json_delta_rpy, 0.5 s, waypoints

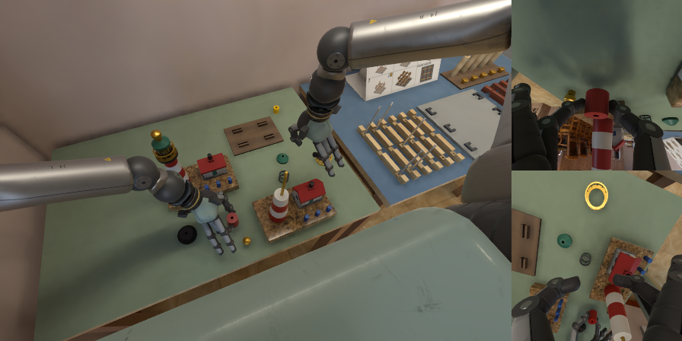R 465 -322 974, 0 0 -100, -91 -40 0, 43, tips 0 -31 129, 23 102 129, 0 29 130, -23 103 129. L 390 -47 850, -23 -51 -83, 93 -37 -3, 30, tips 0 25 145, 23 -96 135, 0 -23 146, -23 -96 135. Base. Head -21 57. Camera 121 -26 1532, 50 -19 -84, -36 -93 0

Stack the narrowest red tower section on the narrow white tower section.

{"right": {"position": {"x": 0.2, "y": 0.3, "z": 0.4}, "thumb": {"thumb_x": 0.0, "thumb_y": 0.3, "thumb_z": -0.1}, "index": {"index_x": 0.0, "index_y": 0.4, "index_z": 0.2}, "middle": {"middle_x": 0.0, "middle_y": 0.2, "middle_z": -0.2}, "ring": {"ring_x": 0.0, "ring_y": -0.4, "ring_z": 0.3}}, "left": {"position": {"x": -5.7, "y": -30.6, "z": 128.7}, "rotation": {"roll": 0.0, "pitch": -0.3, "yaw": -0.2}, "grip": 0.12, "thumb": {"thumb_x": 0.0, "thumb_y": -16.1, "thumb_z": -5.4}, "index": {"index_x": 0.0, "index_y": 10.0, "index_z": 6.5}, "middle": {"middle_x": 0.0, "middle_y": 23.6, "middle_z": -8.9}, "ring": {"ring_x": 0.0, "ring_y": 10.7, "ring_z": 6.9}}, "base": {"forward": 0.1, "left": 0.0, "turn_left": 0.0}}
